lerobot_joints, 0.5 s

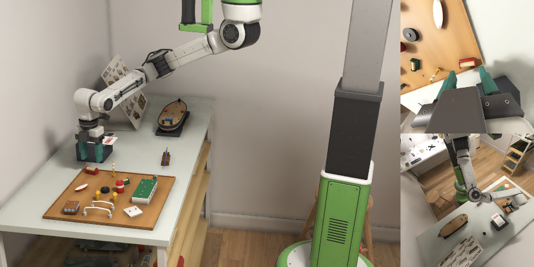R joints 16 64 -102 92 64 -81 -8, 804 250 913, -1 0 -100, 100 -1 -1, 55. Torso joints 575. Base. Camera -149 1606 1692, 33 -86 -39, -93 -37 2
{"j1.pos": 15.5, "j2.pos": 64.4, "j3.pos": -101.6, "j4.pos": 91.9, "j5.pos": 63.9, "j6.pos": -80.5, "j7.pos": -8.5, "grip.pos": 58, "t1.pos": 575.5, "forward.pos": 0.0, "left.pos": 0.0, "turn_left.pos": 0.0}

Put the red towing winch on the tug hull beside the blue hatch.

{"j1.pos": 14.1, "j2.pos": 62.6, "j3.pos": -102.2, "j4.pos": 88.6, "j5.pos": 62.4, "j6.pos": -78.4, "j7.pos": -9.6, "grip.pos": 58, "t1.pos": 575.6, "forward.pos": 0.0, "left.pos": 0.0, "turn_left.pos": 0.0}
